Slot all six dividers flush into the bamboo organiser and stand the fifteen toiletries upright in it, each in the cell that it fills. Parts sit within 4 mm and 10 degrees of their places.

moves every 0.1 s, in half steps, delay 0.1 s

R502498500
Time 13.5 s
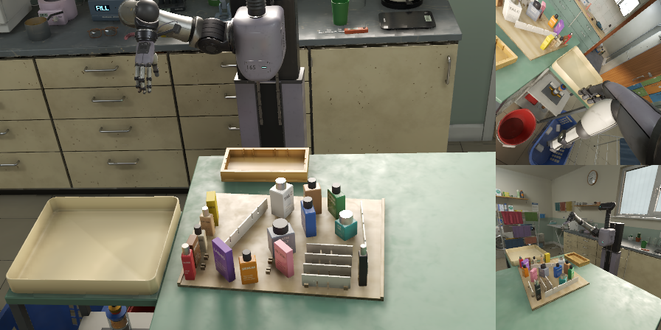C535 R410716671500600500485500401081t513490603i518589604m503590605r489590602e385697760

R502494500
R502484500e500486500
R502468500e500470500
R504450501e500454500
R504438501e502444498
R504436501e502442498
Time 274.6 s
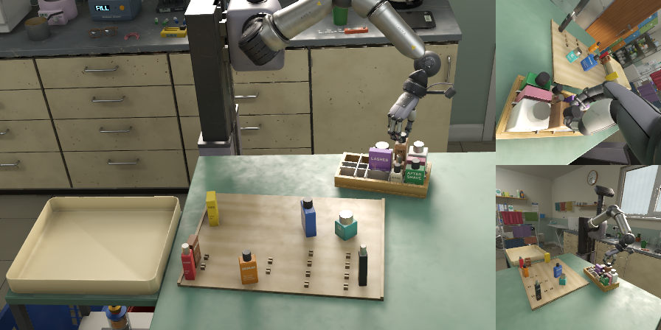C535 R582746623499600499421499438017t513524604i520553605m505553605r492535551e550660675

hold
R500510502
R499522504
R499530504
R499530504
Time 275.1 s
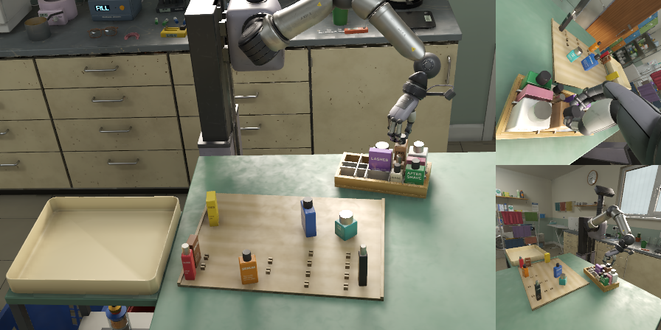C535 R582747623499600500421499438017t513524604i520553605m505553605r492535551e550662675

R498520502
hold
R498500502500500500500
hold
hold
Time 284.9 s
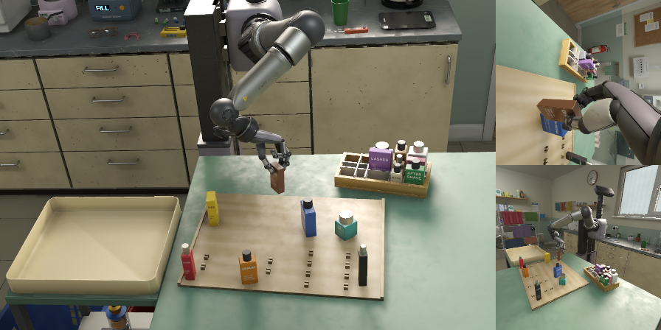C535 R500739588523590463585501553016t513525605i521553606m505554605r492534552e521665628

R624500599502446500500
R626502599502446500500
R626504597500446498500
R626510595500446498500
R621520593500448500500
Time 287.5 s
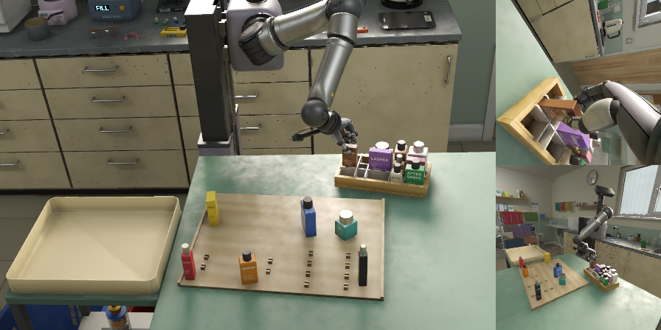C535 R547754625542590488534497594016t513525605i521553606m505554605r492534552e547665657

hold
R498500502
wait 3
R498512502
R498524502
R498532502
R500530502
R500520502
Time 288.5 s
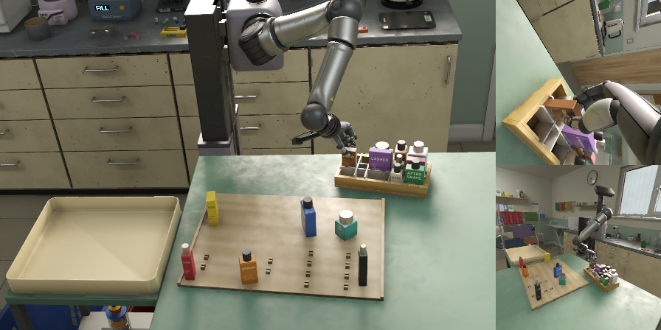C535 R547757624542590488534497594016t513525605i521553606m505554605r492534552e548667655

R500510502
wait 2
Rt501505499i499497499r500501499
Rt500502500i500499500m500499500r500500499
Rt500499500i500501500m500501500r500499500
Rt500498500i500502500m500502500r500499501
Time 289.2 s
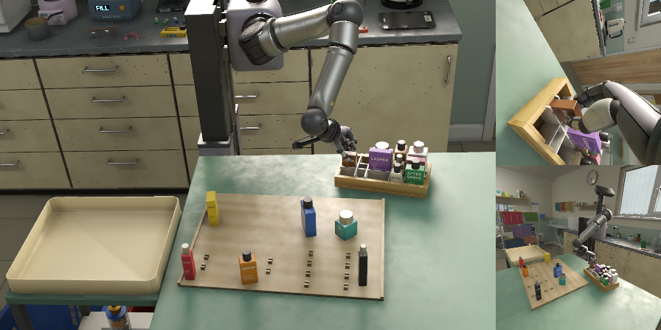C535 R547760624542590488534497594017t512524605i521554606m505554606r492534551e548669654

Rt500497500i500504500m500504500r500500501
Rt500496500i500505500m500505500
Rt500489500i500511500m500511500r500500502
Ri500510500r500500502
Rr500500502
Rr500500502
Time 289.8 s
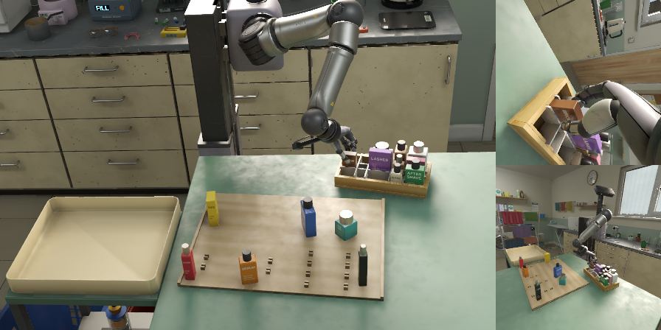C535 R547760624542590488534497594037t512515605i521565606m505565606r492534553e548669654

hold
Rt501499500i499500500
R500496502
R500480502
R499458496500506500500
R495434479500524500500
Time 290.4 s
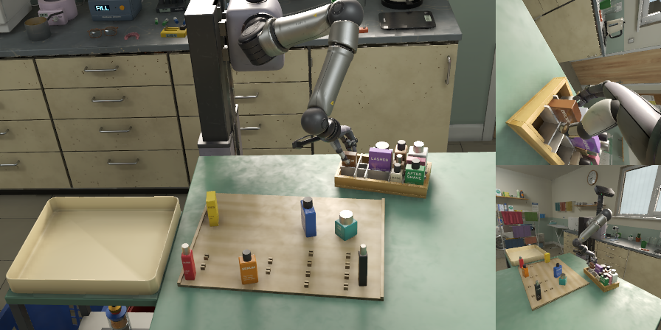C535 R547758624542590488534497594043t513512605i520567606m505567605r492534555e548669654

R492422460500546500500
R492428440498566500500
R489444427498580500500
R491464419500588500500
R491476418500590500500
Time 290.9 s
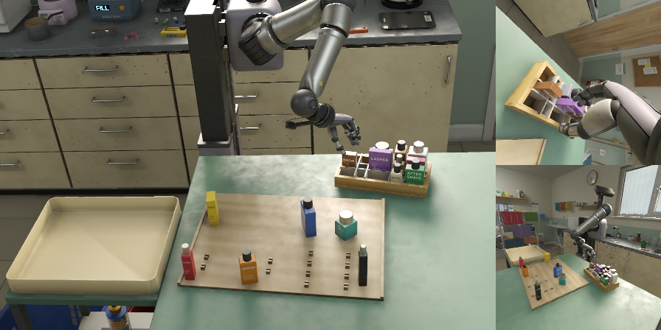C535 R545745613534590471568498573043t513512605i520567606m505567605r492534555e544660657

R491486418500590502500
R491490416498590502500
R491494416498590502500
R493498416498590500500
R493500416500590500500
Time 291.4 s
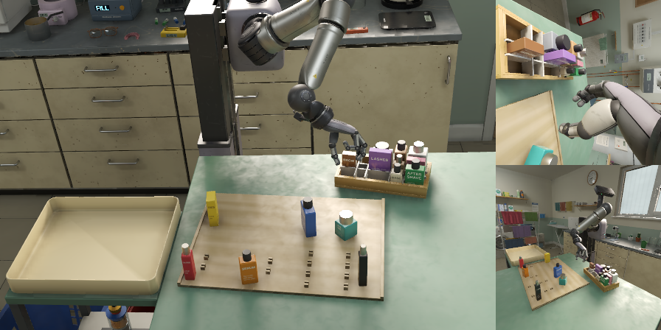C535 R543742594508590457599499515043t513512605i520567606m505567605r492534555e543658659

R494502414500590502500
R492504414500590502500
R492508412500590502500
R492516412500590502500
R492526414500586502500
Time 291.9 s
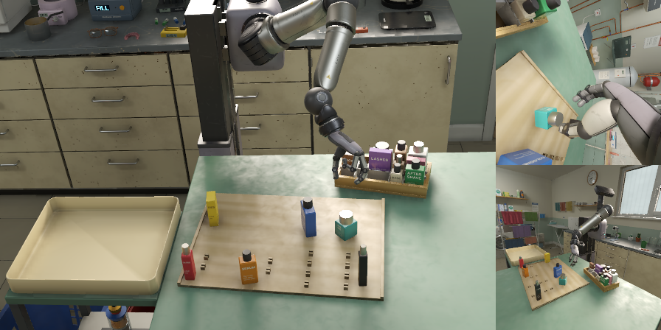C535 R540744575479590463587500450043t513512605i520567606m505567605r492534555e546661659

R493538428498572502500e492524452
R495544444498554500500e492528452
R497534469498532500500
hold
hold
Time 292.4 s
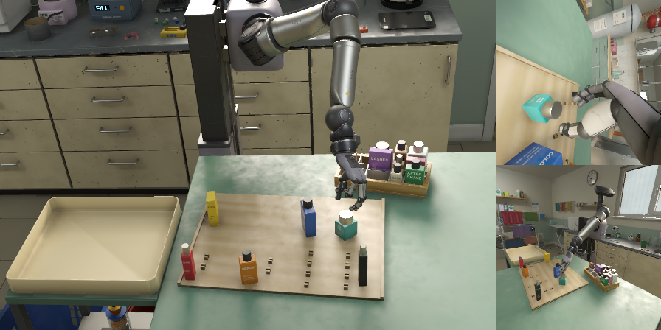C535 R538751562465590475557500418043t513512605i520567606m505567605r492534555e544665651

hold
hold
hold
R500520500
R500542502
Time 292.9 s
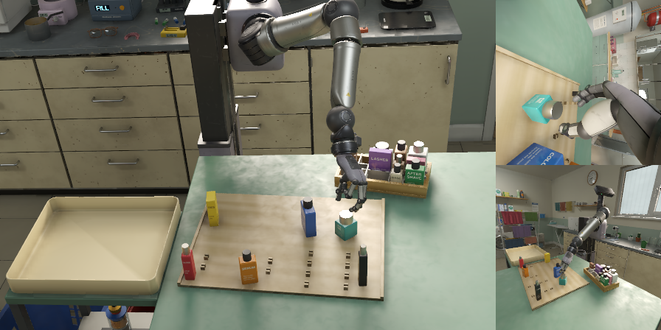C535 R538752562465590475557500418043t513512605i520567606m505567605r492534555e545666650

R500558502
R500556502500500502500
R500538502
hold
hold
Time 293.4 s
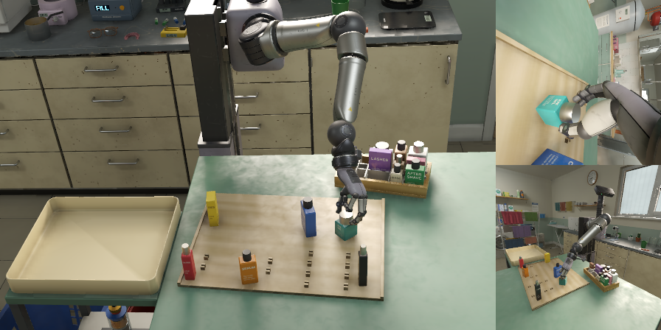C535 R539762562464590475557500418043t513512605i520567606m505567605r492534555e549676650

R497498504
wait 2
Rt500505500i500495500m500495500
hold
Rt500505500i500494500m500495500
Rt500506500i500494500m500495500
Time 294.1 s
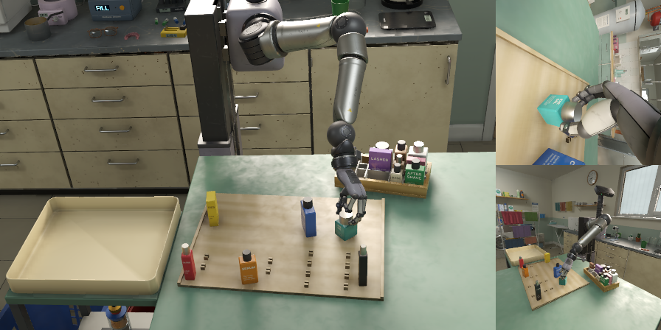C535 R538762562464590475557500418036t513515605i520563606m505564605r492534555e549677650

Ri500494500m500495500
Rt500501500i500499500m500494500
Rt500505499i500497499m500498499
Rt500507498r500500498
hold
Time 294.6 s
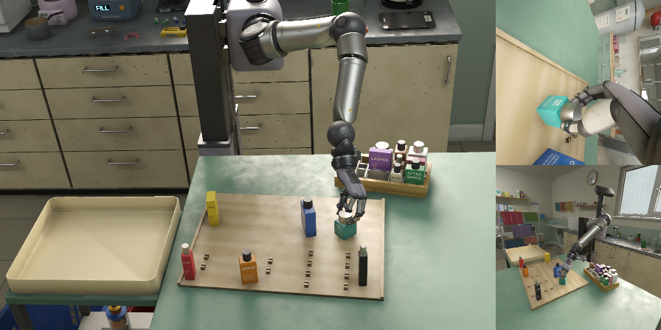C535 R538762562464590475557500418030t513516605i520559606m505559606r492534555e549677650

Rr500500497
hold
hold
Rt501505499r500501499
hold
R500486502
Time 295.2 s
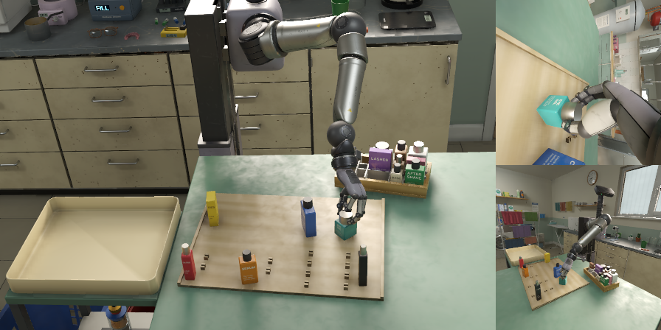C535 R538762562464590475557500418030t512518604i520560606m505560605r492534552e549677650

R500464502
R500438502
R498418502e460416500
R498406502e436398494
R498400502e396378479
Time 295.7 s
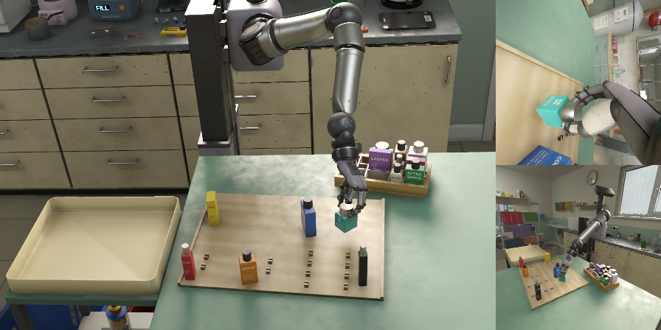C535 R539754562464590475557500418030t513518604i520560606m505560605r492535551e546668650

R499400506500506500500e350370462
R501402516500516500500e342388464
R506420535500534500500e388426490
R512444561500558500500e459462518
R517470580500578500500
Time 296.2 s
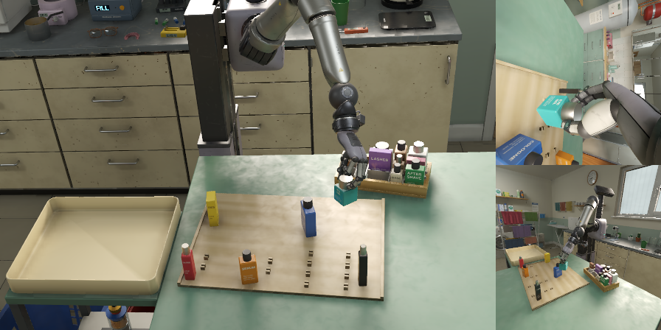C535 R539734564462590478550500413030t513518604i520560606m505560605r492535551e520645646

R520486588500590500500
R518496590502594500500
R514500589502596500500
R514500591502596500500e544524513
R514498591500594500500e539526508
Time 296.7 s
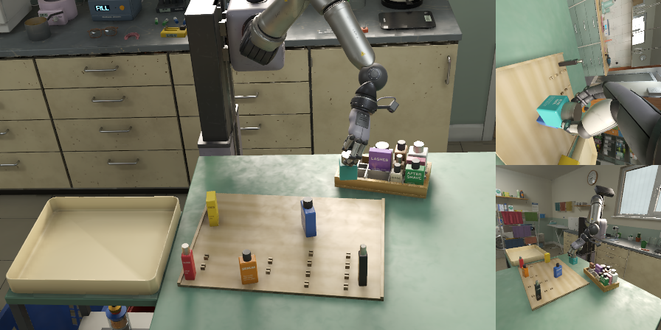C535 R542730582457590505489500401030t513518604i520560606m505560605r492535551e527645653

R514498591500594502500e534526505
R512498591500594502500e530524503
R512498591500596500500
R510498591500596500500
R510498591500596500500
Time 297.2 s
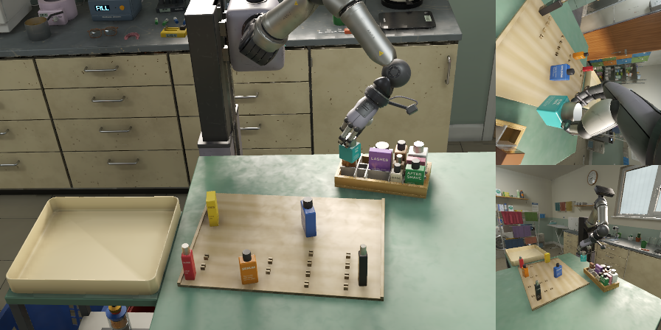C535 R545731602470590531428500431030t513518604i520560606m505560605r492535551e534649655

R510498591500594500500
R510498591500594500500e496496499
R507498592500596500500
R507512584500588500500
R505534572500576500500
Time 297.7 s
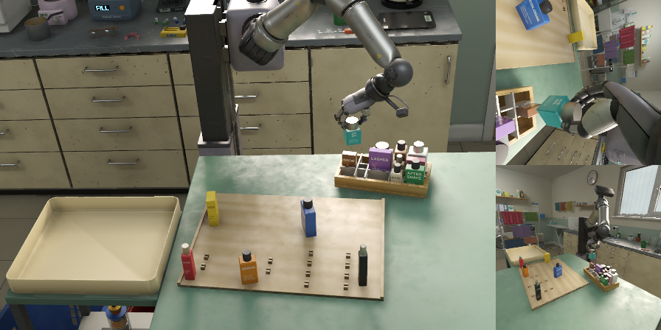C535 R549731622497590543400500493030t513518604i520560606m505560605r492535551e535649656

R504562553500554500500
R503584531500532500500
R500590514
R499580504
R498556502500502500500
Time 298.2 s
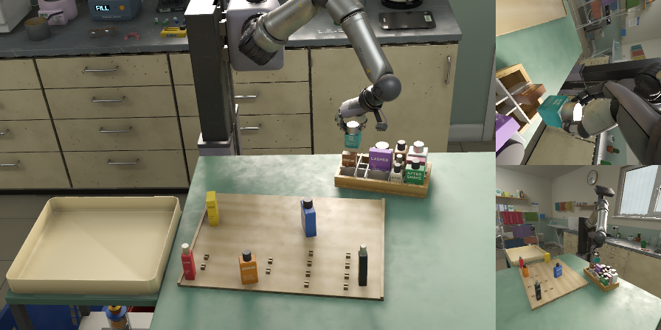C535 R550744633513590541405500531030t513518604i520560606m505560605r492535551e537653654

R498530502
hold
hold
hold
R499500504500500502500
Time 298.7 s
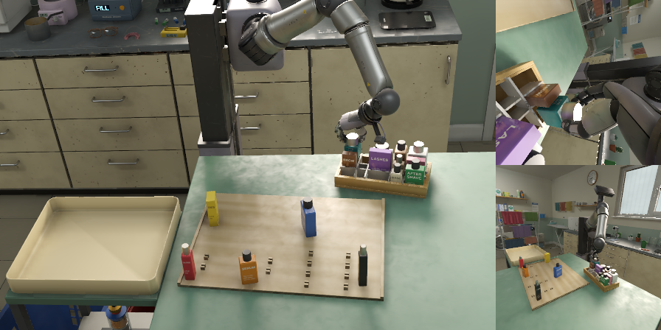C535 R550751633513590541405500532030t513518604i520560606m505560605r492535551e540657652

R499506504
R499512504499502504500
R500516502
R500518502
R500520502
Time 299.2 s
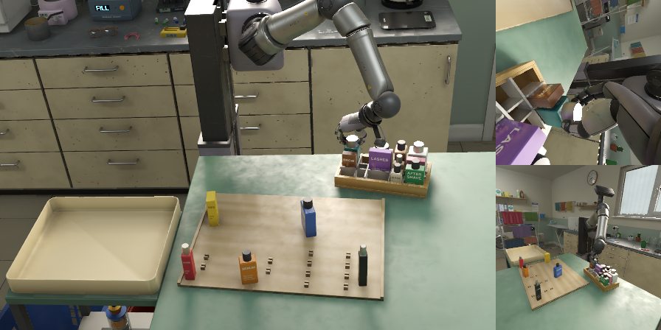C535 R550754633512590541405498532030t513518604i520560606m505560605r492535551e541659652

hold
hold
R500500502
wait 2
R498512502e497506491
R498524502
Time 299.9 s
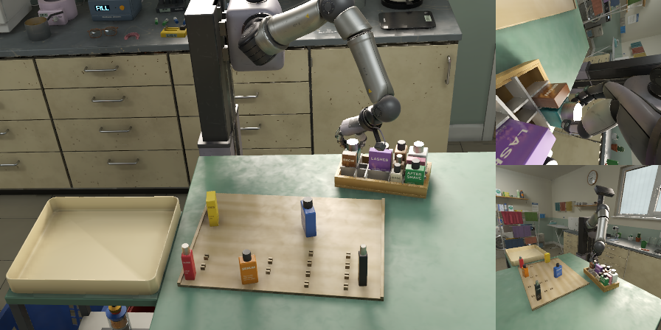C535 R550756633512590541405498532030t513518604i520560606m505560605r492535551e542661651

R498532502
R500532502
R500522502
R500510502
hold
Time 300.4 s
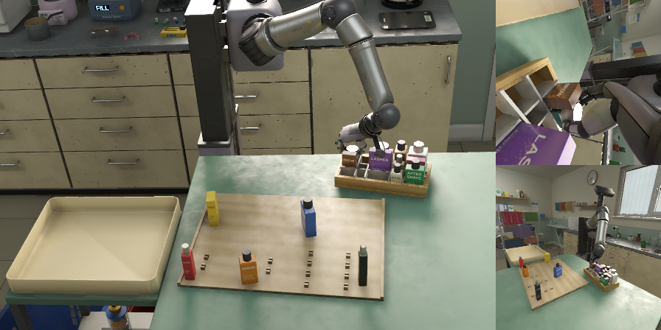C535 R550762633512590541405498532030t513518604i520560606m505560605r492535551e543665649

hold
Rt500503500i500498500m500499500
Rt500501500i500501500m500500501
Rt500499500i500502500m500502500
Rt500497500i500503500m500503500
Rt500496500i500504500m500504499
Rt500496500i500506500m500505500r500500501
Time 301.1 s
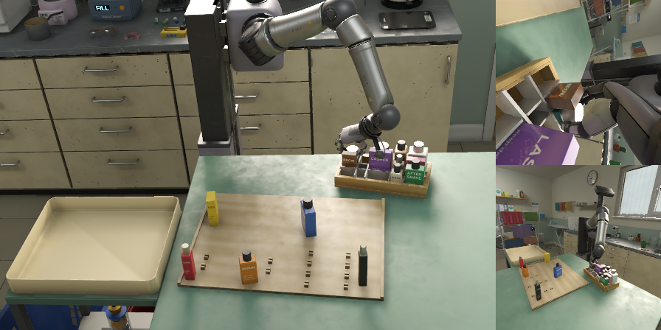C535 R550762633512590541405498532034t512516604i520562606m505562606r492535551e543665649

Rr500499503
Ri500502500
Rr500500502
Rr500500502
R500488502
R498468500498500500500
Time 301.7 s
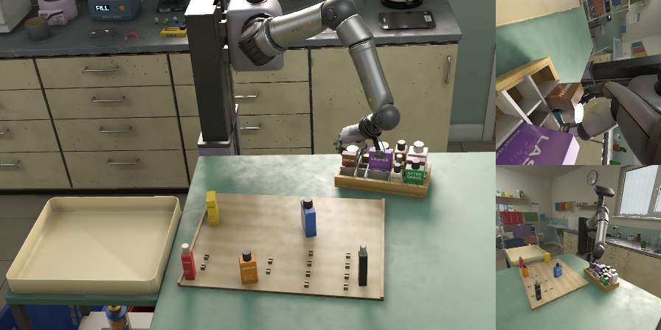C535 R550762633512590541405498532042t512512604i520567606m505567605r492534555e543665649

R491448491496498499500
R478438472494494501500
R462444447489488502500
R444462422485482504500
R429478399481476505500
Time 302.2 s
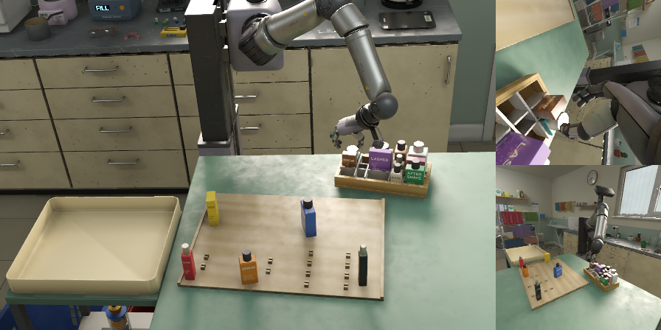C535 R546752627510592537404499529042t512512604i520567606m505567605r492534556e540659651

R418486383479474505500e484502473
R411488374477472504500e481504469
R408486370475470504500e479504466
R408488370473470504500e477506464
R408488370473470502500
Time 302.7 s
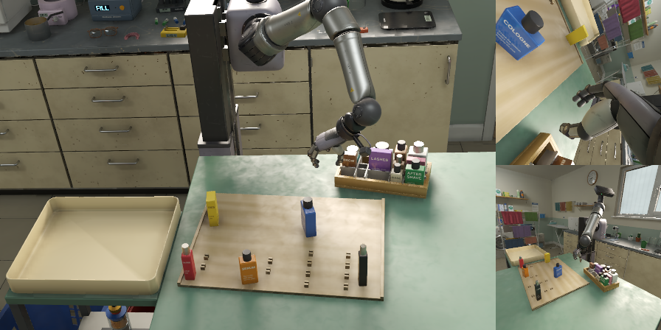C535 R528749600501597524400499509042t512512604i520567606m505567605r492534556e536658646

R408488370472470499500
R406488367472470499500
R406488367472470497500
R406488367474470498500
R406488367474470496500
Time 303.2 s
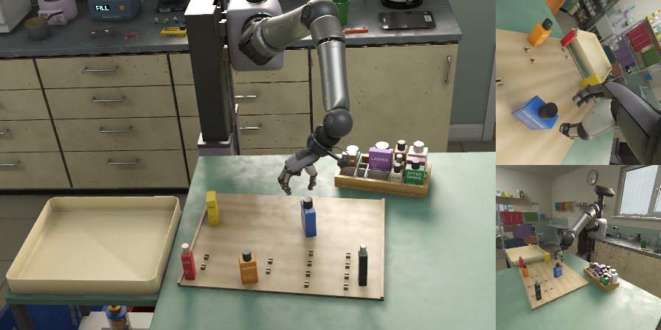C535 R509747571499600505401500488042t512512604i520567606m505567605r492534556e530661637

R406488367473470494500e435522441
R405488371473472494500e424524441
R411490376475472492500
R417490387477474492500
R429492401481478493500
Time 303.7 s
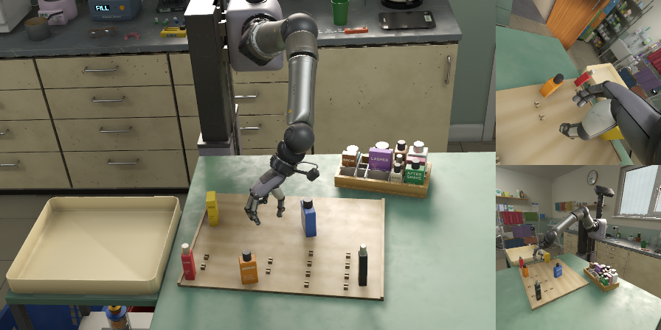C535 R489745543504599488405500468042t512512604i520567606m505567605r492534556e516665625

R440496419483482493500
R452502433485484493500
R467506452488488496500
R482504473
hold
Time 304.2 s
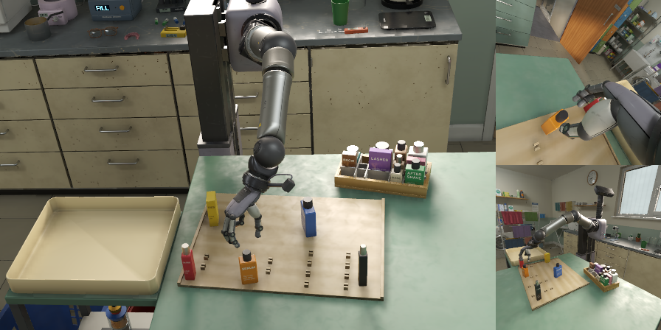C535 R478745527511597479410500456042t512512604i520567606m505567605r492534556e503672617

hold
hold
hold
R500520502t500504500i500495500m500495500
R500542502t500505500
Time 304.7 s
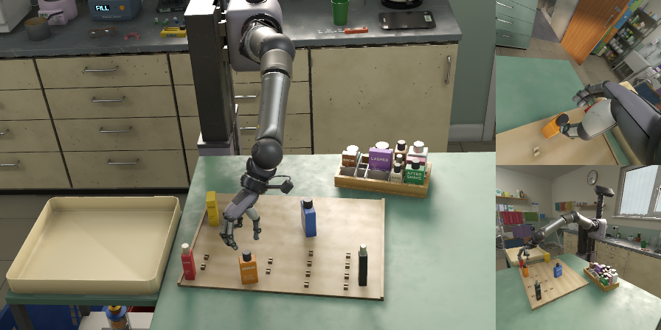C535 R477746526511597478410500456042t512512604i520567606m505566605r492534556e502674617

R500558502i500494500m500495500
R502556502t500504500m500497500
R502538502t501508499i499495499m500495499r500500499
Rt500502500i500499500m500499500r499500500
Rt501507499i500496499m500496499r500500499
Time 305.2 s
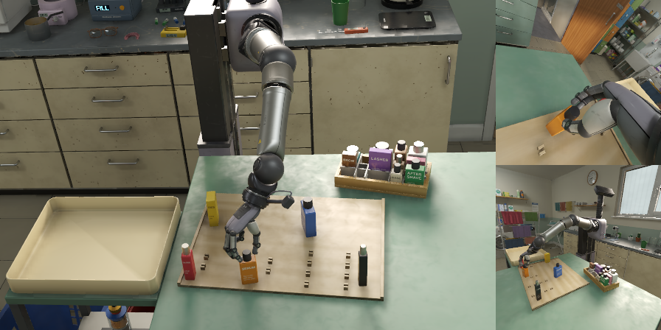C535 R477756526511597478410500456025t513521604i520558605m505559605r492534555e502680615

R499498504t500498500i500501500m500501500r500500501
hold
hold
Rt500503500i500496500m500496500
Ri500496500
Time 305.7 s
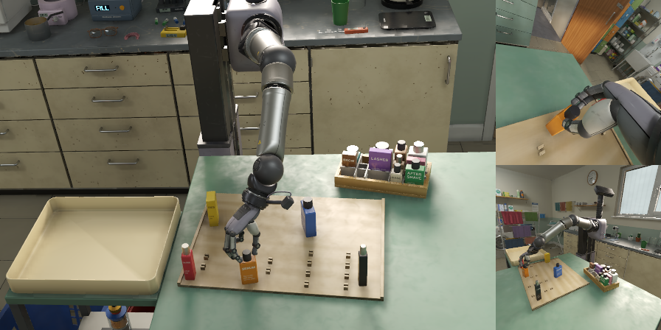C535 R477756526511597478410500456027t513520604i520559605m505559605r492534556e502680615

Ri500496500m500495500r500500499
Rt500503500i500496500m500495500
Ri500496500m500496500
Rt500503500i500496500m500495500
Rt500498500m500501500
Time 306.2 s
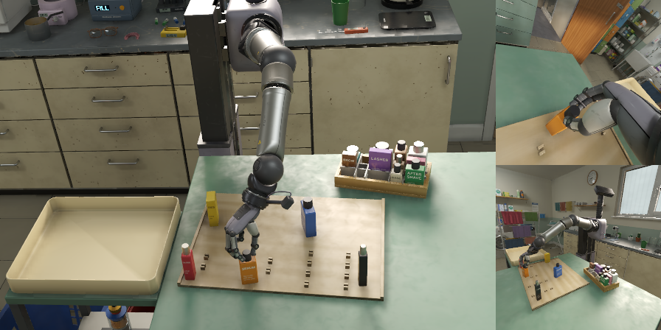C535 R477756526511597478410500456016t513524604i520552605m505552605r492534555e502680615

Rt500503499i500499499m500499499
Rt500504499r500500498
Rt500506499m500497499
Rt500504499i500499500r500500497
hold
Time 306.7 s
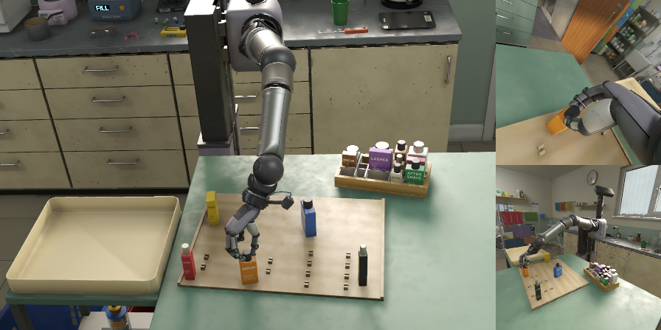C535 R477756526511597478410500456015t513524604i520552605m506552605r492534553e502680615

Rr500501498
hold
R502486502
R503466505
R508434511500502500500
R518400525500504500500
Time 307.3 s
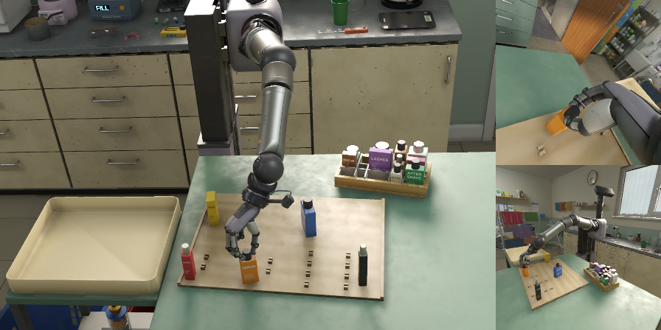C535 R477755526511597478410500456015t513524604i520552605m506552605r492535551e502679615

R535382548500506500500e535404546
R556384578500510500500e554394568
R574406603500514500500e573400585
R588434622500518502500e586420595
R595460629500520502500e591438600
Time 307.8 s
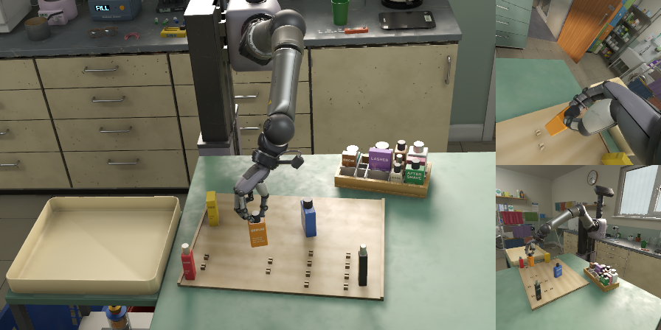C535 R486733537510597477408500461015t513524604i520552605m506552605r492535551e511660626

R600480634502520500500e591458604
R600490636502520500500e586470607
R601498638502520500500
R601500640502520500500
R601502638502520500500
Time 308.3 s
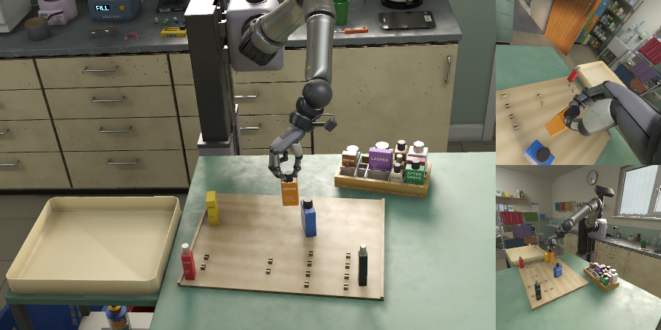C535 R506728565506597475403500474015t513524604i520552605m506552605r492535551e530650649

R599502638502518500500
R599504638502520500500e537502609
R599510638502520500500
R600518636502520498500
R595536629502518498500
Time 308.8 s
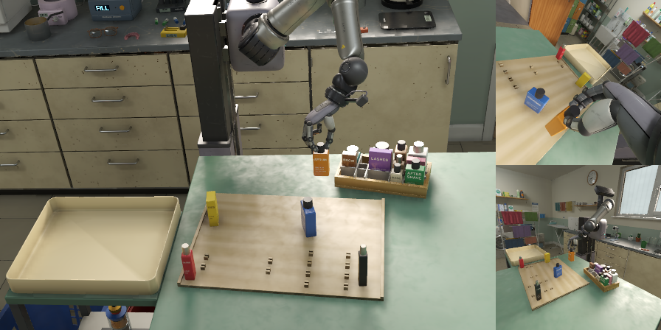C535 R527728593502597475401499488015t513524604i520552605m506552605r492535551e541649674

R588558622502516500500
R571574599502514500500
R548580567
R525564534
R508538515500502498500
